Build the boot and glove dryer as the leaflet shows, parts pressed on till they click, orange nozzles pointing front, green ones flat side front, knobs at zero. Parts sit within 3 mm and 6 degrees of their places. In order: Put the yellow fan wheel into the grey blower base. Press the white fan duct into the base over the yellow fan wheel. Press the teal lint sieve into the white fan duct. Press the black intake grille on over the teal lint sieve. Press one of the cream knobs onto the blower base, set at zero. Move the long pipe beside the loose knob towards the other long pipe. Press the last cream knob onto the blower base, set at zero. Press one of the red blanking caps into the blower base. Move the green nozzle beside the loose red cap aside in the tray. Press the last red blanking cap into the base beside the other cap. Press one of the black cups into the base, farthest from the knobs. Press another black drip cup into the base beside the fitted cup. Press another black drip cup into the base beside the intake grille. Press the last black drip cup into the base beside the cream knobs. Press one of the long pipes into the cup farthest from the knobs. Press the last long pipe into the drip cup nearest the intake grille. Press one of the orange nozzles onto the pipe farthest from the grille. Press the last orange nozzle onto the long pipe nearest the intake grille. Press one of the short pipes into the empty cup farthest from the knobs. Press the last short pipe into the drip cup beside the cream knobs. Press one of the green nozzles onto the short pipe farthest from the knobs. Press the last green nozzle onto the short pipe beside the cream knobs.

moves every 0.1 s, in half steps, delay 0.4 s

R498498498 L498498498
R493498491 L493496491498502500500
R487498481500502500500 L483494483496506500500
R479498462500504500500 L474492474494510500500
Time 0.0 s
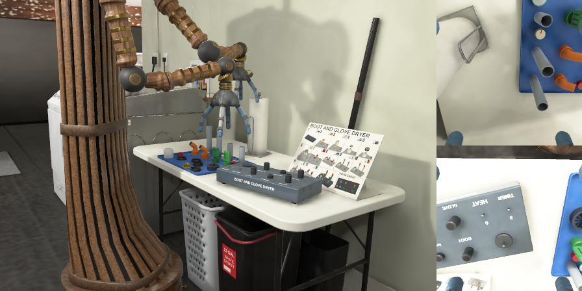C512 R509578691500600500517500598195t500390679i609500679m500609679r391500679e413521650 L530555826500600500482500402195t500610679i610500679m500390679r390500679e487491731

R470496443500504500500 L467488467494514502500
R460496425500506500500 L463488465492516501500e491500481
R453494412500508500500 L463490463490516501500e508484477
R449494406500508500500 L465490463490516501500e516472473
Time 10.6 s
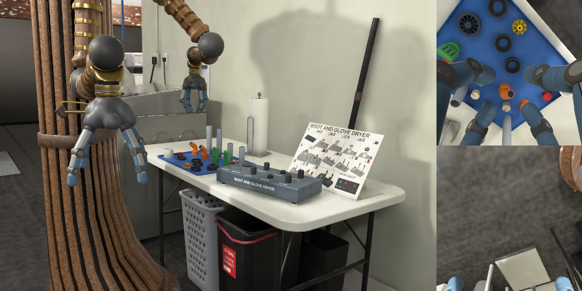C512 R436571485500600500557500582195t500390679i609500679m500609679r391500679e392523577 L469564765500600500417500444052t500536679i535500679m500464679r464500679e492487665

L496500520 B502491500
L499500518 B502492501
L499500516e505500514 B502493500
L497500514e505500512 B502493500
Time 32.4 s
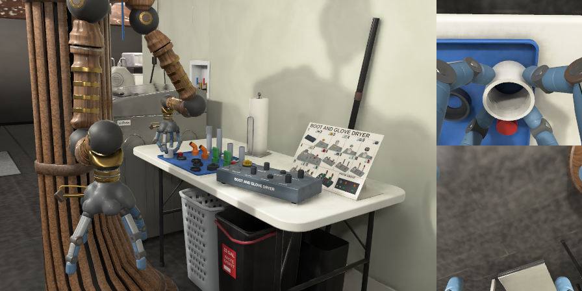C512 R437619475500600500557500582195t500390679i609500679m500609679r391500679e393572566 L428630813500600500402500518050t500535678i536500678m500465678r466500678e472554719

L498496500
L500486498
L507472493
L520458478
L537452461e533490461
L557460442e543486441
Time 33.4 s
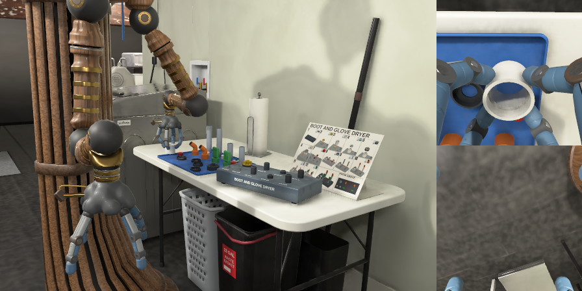C512 R437619475500600500557500582195t500390679i609500679m500609679r391500679e393572566 L433622808500600501402500518050t500535678i536500678m500465678r466500678e476553714

L579484422e541466415
L579484422e537462415
L579482422e533458414
L578482424e527456414
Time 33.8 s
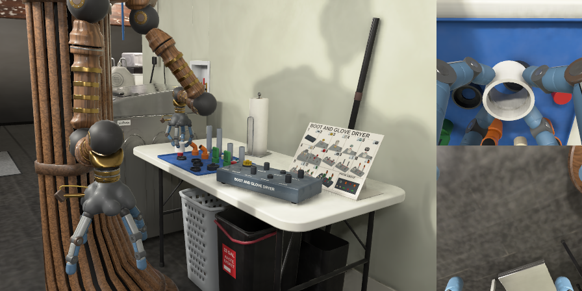C512 R437619474500600500557500582195t500390679i609500679m500609679r391500679e392572566 L449617792500600502402500518050t500535678i536500678m500465678r466500678e486549695

L578484424e523454414
L576484424e519452415
L576482424e513450417
L578482424e509450418
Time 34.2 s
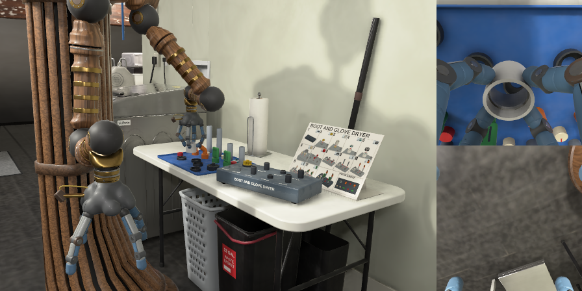C512 R437619474500600500557500582195t500390679i609500679m500609679r391500679e392572566 L467613775500600501402500518050t500535678i536500678m500465678r466500678e494541675

L576482424e504450422
L576482426e500450426
L578482426e496450429
L578484426e493450433
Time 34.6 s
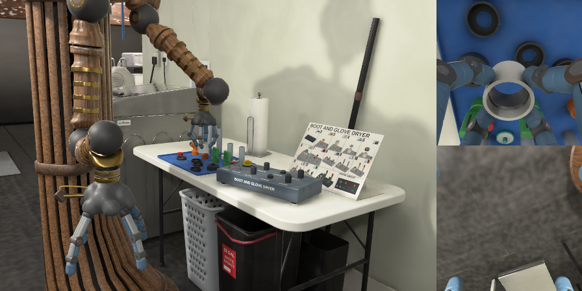C512 R437619474500600500557500582195t500390679i609500679m500609679r391500679e392572566 L484609758500600501402500517050t500535678i536500678m500465678r466500678e498531656

L576484424e491450437
L576482424e489452441
L576482426e488456447
L578484426e488458453
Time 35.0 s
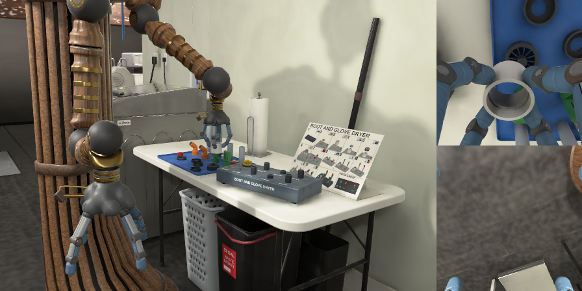C512 R437619474500600500557500582195t500390679i609500679m500609679r391500679e392572566 L501606741500600501402500518050t500535678i536500678m500465678r466500678e498520639

L576488428e487460459
L568496433e488470469
L557506444e490482479
L539514463e493494489
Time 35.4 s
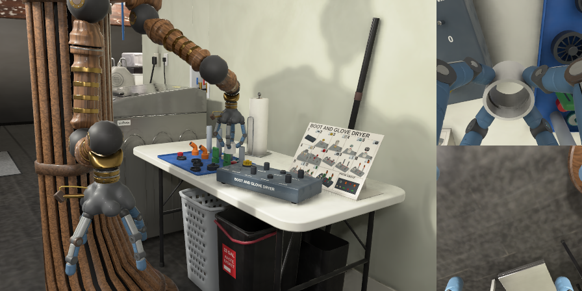C512 R437619474500600500557500582195t500390679i609500679m500609679r391500679e392572566 L518602724500600501402500518050t500535678i536500678m500465678r466500678e495509625

L522516482e498500498
L506512495
hold
hold
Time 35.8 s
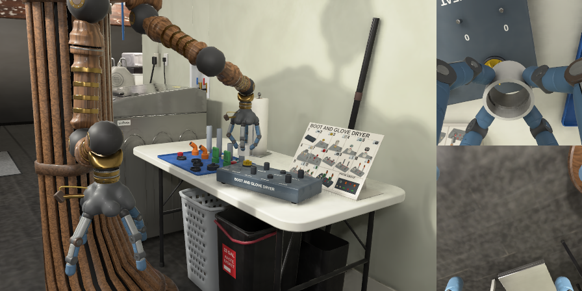C512 R437619474500600500557500582195t500390679i609500679m500609679r391500679e392572566 L534601709499600501402499518050t500535678i536500678m500465678r466500678e492503618

hold
hold
hold
L500500504
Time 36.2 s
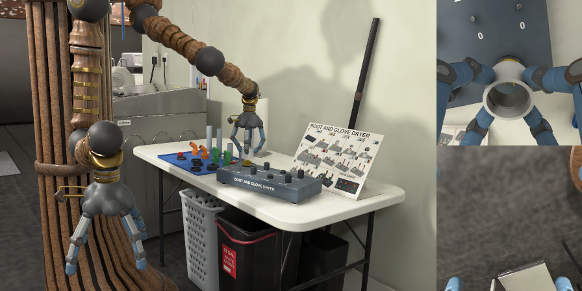C512 R437619474500600500557500582195t500390679i609500679m500609679r391500679e392572566 L537604706500600500402500518050t500535678i536500678m500465678r466500678e492503618

Li463500479m501539477r535499480
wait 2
L498504504
L498508506498500498500
L498514504
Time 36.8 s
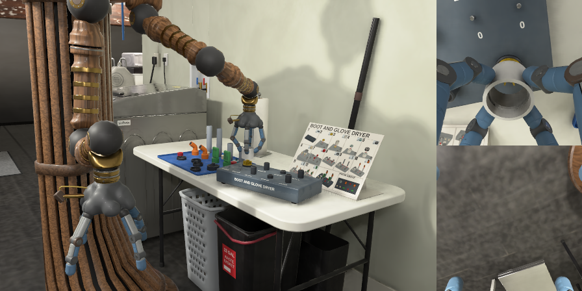C512 R437619474500600500557500582195t500390679i609500679m500609679r391500679e392572566 L537604707500600500402500518050t500535677i536500678m500465678r466499678e492503618

L498520504
L498526502
L498530502
L498530502
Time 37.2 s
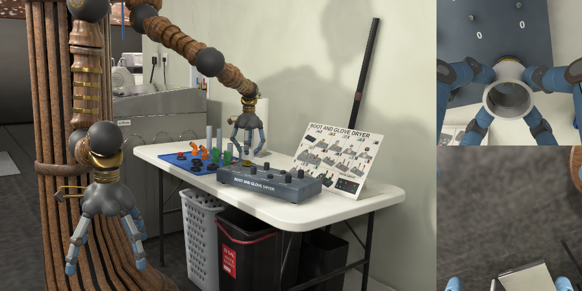C512 R437619474500600500557500582195t500390679i609500679m500609679r391500679e392572566 L537605707501600500402501518050t500535677i536500678m500465678r466499678e492504618

L498530502e501512510
L498530502e501512510
L498528502e499512508
L498530502m500537478r536501479
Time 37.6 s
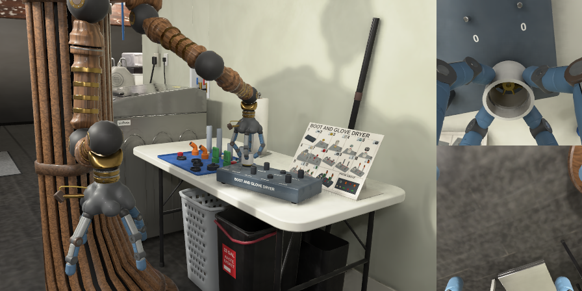C512 R437619474500600500557500582195t500390679i609500679m500609679r391500679e392572566 L537611707501600500402501518050t500535677i536500678m500465678r466499678e492507620

hold
hold
hold
L498508502
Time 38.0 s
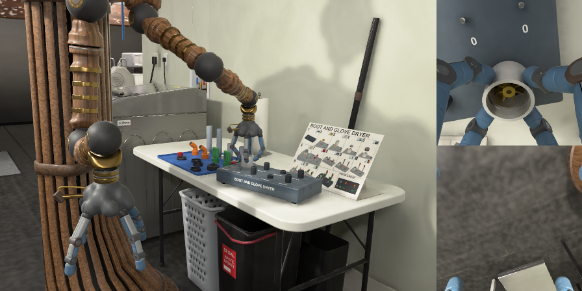C512 R436619474500600500557500582195t500390679i609500679m500609679r391500679e392571566 L537614707501600500402501518050t500534677i535500677m500465677r466499677e492508621

L498492502
L498492502
L498492502
hold
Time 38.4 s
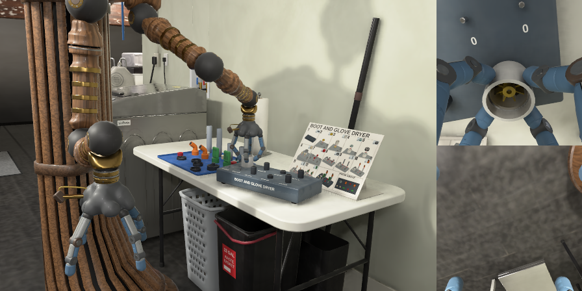C512 R437619474500600500557500582195t500390679i609500679m500609679r391500679e392572566 L537614707501600500402501518050t500535677i536500677m500466677r466500677e492508621

hold
L498498502
L500502502500500500500t500481491i471500485m500529485r528500485
Lt500493497i490500496m500510496r510500496
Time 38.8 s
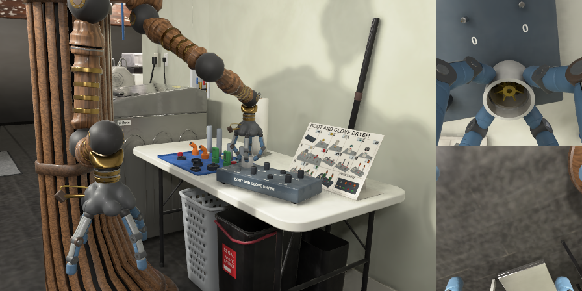C512 R437619474500600500557500582195t500390679i609500679m500609679r391500679e392572566 L537614707500600499402500518050t500535677i536501678m500466677r466500677e492508620

L498502502t500501500i500500501m500499500r499500500
Lt500501500i501500500m500499500r499500500
Lt500501500i501500500m500499500r499500500
Lt500502500i502500500m500499500r499500500
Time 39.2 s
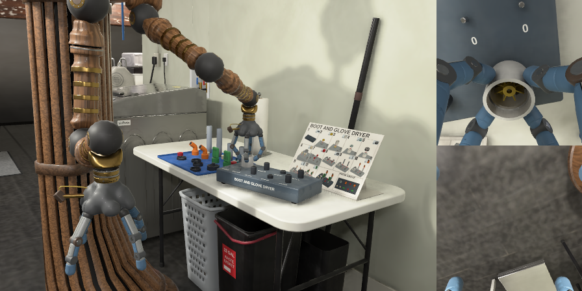C512 R437619474500600500557500582195t500390679i609500679m500609679r391500679e392572566 L537614707500600500402500518050t500535677i536501678m500466677r466500678e491508621

Lt500505500i505500500m500494500r494500500
Lt500507500i506500500m500492500r492500500
Lt500504501m500494501
Lr497500501
Lt500500501
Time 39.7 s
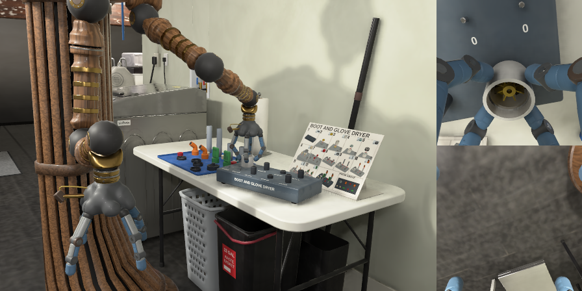C512 R437619474500600500557500582195t500390679i609500679m500609679r391500679e392572566 L537614707500600500402500518057t500539678i539501679m500463678r463500678e491508621

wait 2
L500488502
L500472504
L498450506e511474493
L497438510t500497500i498499500m500503500r503500500e514468495
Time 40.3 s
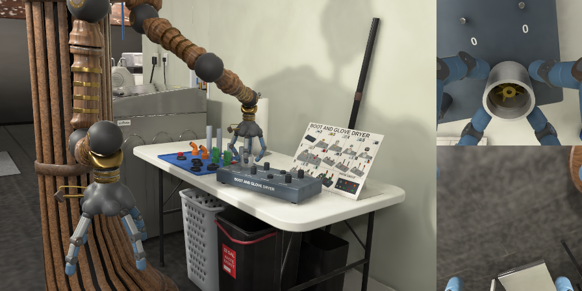C512 R437619474500600500557500582195t500390679i609500679m500609679r391500679e392572566 L537614707500600500402500518069t500544679i544501679m500455679r456500679e491509621

L496448528t500492500i492499500m500508500r509500500e521478510
L492468554t500488500i489500500m500512500r512500500
L490488579t500488500i489500500m500512500r513500500
L488500599t500488500i488500500m500513500r513500500e545522570
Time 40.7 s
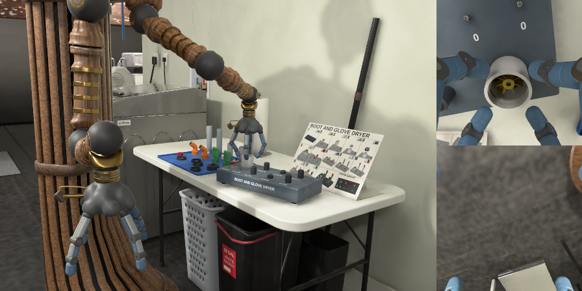C512 R437619474500600500557500582195t500390679i609500679m500609679r391500679e392572566 L537608707500600500402500518069t500544679i544501679m500456679r456500679e492506619

L485508607t500489500i488500500m500513500r512500500e546524580
L485508607t500495500i489500500m500506500r506500500e541526584
L483508609t500496500i494500500m500506499r505500499e537526587
L483508609t500497499i497500498m500504498r504500498e533526591
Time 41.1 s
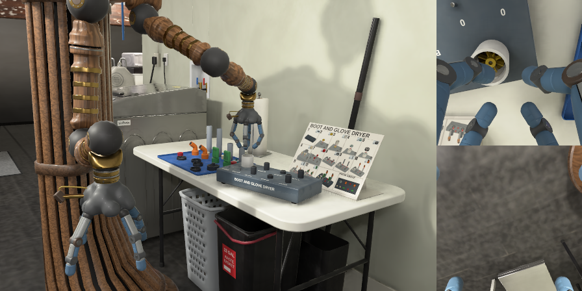C512 R437619474500600500557500582195t500390679i609500679m500609679r391500679e392572566 L536600718500600500402500518046t500532679i535500679m500466679r467500679e498504625

L485506609t500493497i492500495m500511495r511500495e531522593
L485508607t500499500i499500500m500501500r501500500e527518592
L485508607t500502501e523516594
L483508609e516514596
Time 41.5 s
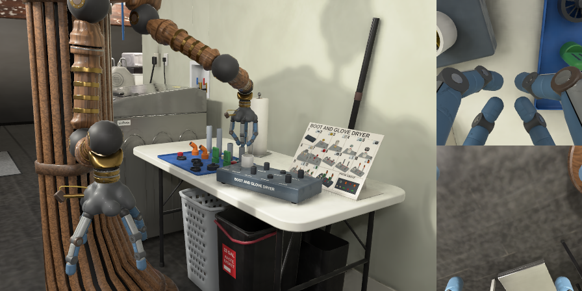C512 R437619474500600500557500582195t500390679i609500679m500609679r391500679e392572566 L533602741500600499402500518026t500523679i522500679m500477679r477500679e507510644

L485508607e512512595
L486512601e507510591
L488528579e498516574
L492544555e492520554
